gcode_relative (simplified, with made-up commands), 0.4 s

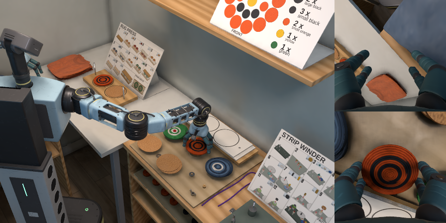R 125 -728 48, 0 0 -100, 25 97 0, 102, tips 19 -59 132, 19 59 132, -19 59 132, -19 -59 131. L 429 168 160, 3 -31 -95, 0 95 -31, 78, tips 19 47 131, 19 -47 131, -19 -47 131, -19 47 131. Base. Camera -1145 -723 1257, 78 8 -63, 12 -99 1

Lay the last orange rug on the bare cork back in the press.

T1 G91 G1 X0.9 Y0.1 Z13.0 A0.0 B0.0 C0.0 S86.9
